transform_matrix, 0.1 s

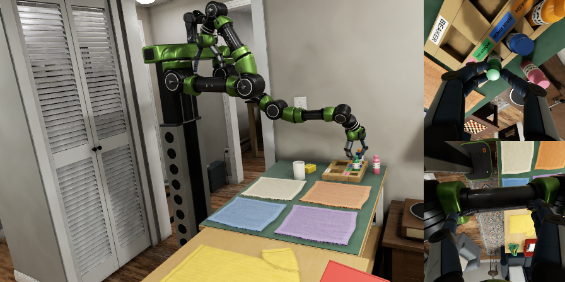R 261 -208 1441, 0 0 -100, 100 0 0, 126, tips 0 -75 146, 12 74 147, -12 74 147. L 787 228 921, -2 -1 -100, 79 61 -2, 19, tips 0 18 145, 12 -18 147, -12 -17 146. Base. Camera 1072 -1461 1437, -54 81 -22, 84 53 -12
right matrix: 0.000 1.000 -0.003 0.261 1.000 0.000 -0.003 -0.208 -0.003 -0.003 -1.000 1.441; gripper: 0.126; thumb: 0.000 -0.075 0.146; index: 0.012 0.074 0.147; middle: -0.012 0.074 0.147
left matrix: -0.613 0.790 -0.018 0.787 0.790 0.613 -0.015 0.228 0.000 -0.023 -1.000 0.921; gripper: 0.019; thumb: 0.000 0.018 0.145; index: 0.012 -0.018 0.147; middle: -0.012 -0.017 0.146
base: 0.000 0.000 0.000

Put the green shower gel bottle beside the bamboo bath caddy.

right matrix: 0.000 1.000 -0.003 0.261 1.000 0.000 -0.002 -0.208 -0.002 -0.003 -1.000 1.442
left matrix: -0.613 0.790 -0.017 0.787 0.790 0.613 -0.015 0.228 -0.001 -0.023 -1.000 0.921; gripper: 0.030; thumb: 0.000 0.024 0.145; index: 0.012 -0.023 0.147; middle: -0.012 -0.023 0.146
